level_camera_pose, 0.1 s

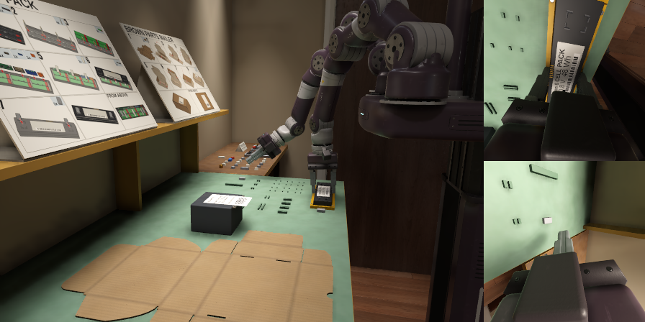R 33 308 1463, -79 61 -2, -61 -79 -2, 0. L 277 354 1215, 8 100 -3, 97 -8 -24, 54. Base. Camera 384, 0 21 98, 100 -1 0
R508577616421561498439421498000 L569589554508600497597492476054 B500500500

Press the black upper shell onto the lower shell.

L569588553509600497597491476044
